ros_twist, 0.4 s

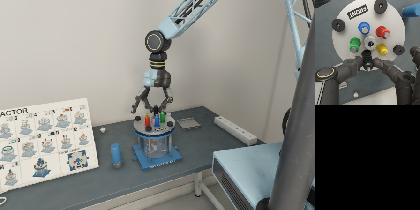R 491 349 214, 2 7 -100, 26 96 7, 17, tips 0 -20 175, 30 95 176, 0 20 177, -30 97 176. Base. Camera -278 473 535, 92 -15 -37, -18 -98 -4

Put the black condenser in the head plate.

twist: {linear: {x: 0.000, y: 0.000, z: 0.000}, angular: {x: 0.00, y: 0.00, z: 0.00}}
gripper: {position: 0.020}
thumb: {thumb_x: 0.000, thumb_y: -0.022, thumb_z: 0.006}
index: {index_x: 0.000, index_y: 0.000, index_z: 0.000}
middle: {middle_x: 0.000, middle_y: 0.026, middle_z: 0.008}
ring: {ring_x: 0.000, ring_y: 0.000, ring_z: 0.000}
cmd_vel: {linear: {x: 0.000, y: 0.000}, angular: {z: 0.000}}
